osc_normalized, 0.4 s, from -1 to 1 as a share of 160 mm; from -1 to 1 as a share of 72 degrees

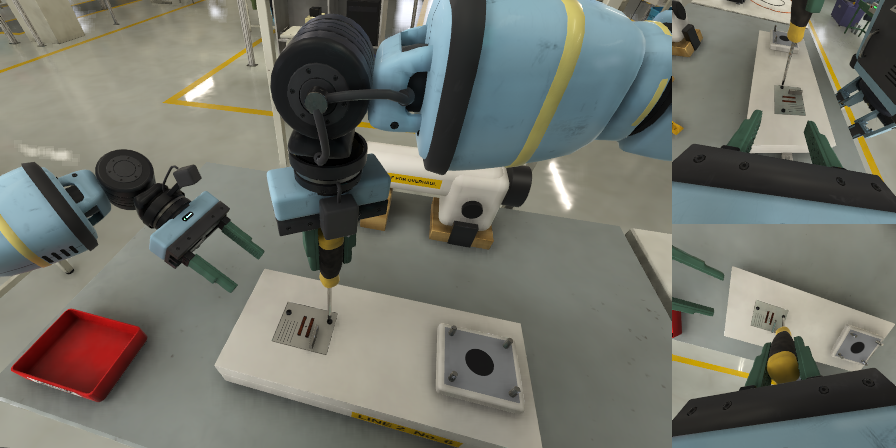R 407 41 232, 1 1 -100, 38 -92 0, 29. L 447 182 137, -28 -80 -53, -95 32 1, 60. Base. Head 6 45. Camera 163 8 527, 71 7 -70, 10 -99 0

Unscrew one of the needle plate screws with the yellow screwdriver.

[-0.006, 0.009, 0.000, 0.006, 0.010, -0.698, 0.99, 0.000, 0.000, 0.000, 0.000, 0.000, 0.000, -0.09, 0.000, 0.000, 0.000, 0.000, 0.000]
